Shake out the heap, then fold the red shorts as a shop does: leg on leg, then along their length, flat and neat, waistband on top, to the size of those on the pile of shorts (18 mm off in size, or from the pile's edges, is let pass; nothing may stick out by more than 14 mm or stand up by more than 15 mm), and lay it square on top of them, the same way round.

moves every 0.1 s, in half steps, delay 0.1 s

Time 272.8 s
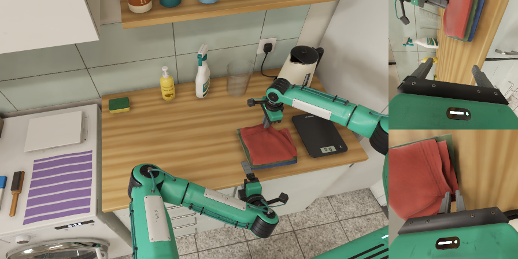C556 R574739415499600500478500598013e642664354 L542729355487541590506591460100e461688328

R500508497
R499510498
R497510497
R497510497
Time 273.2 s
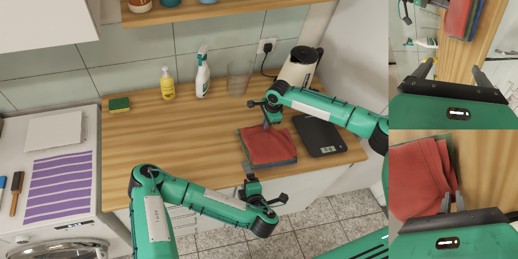C556 R574741415499600500478500598013e642665354 L542729355487541590506591460100e461688328

R499498498
hold
hold
hold
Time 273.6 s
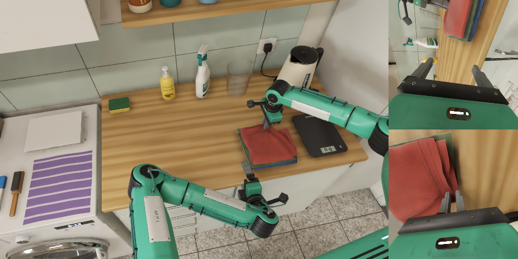C556 R574741415499600500478500598013e641666354 L542729355487541590506591460100e461688328

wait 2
R499500496
R499504496
R500508497
R499510498
